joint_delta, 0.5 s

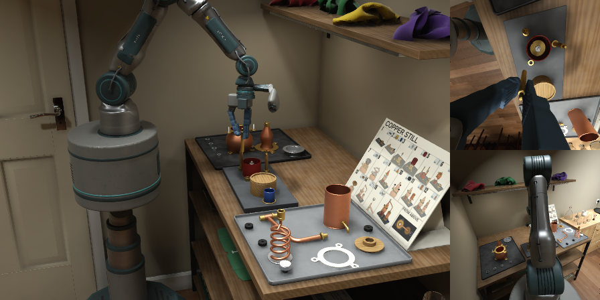R joints 24 26 114 -17 42 109, 455 -239 198, -10 -17 -98, 86 -50 0, 11. Torso joints 272. Base. Camera -51 -1941 825, 23 90 -36, 97 -25 -2

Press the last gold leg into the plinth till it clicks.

R505590510457405571490
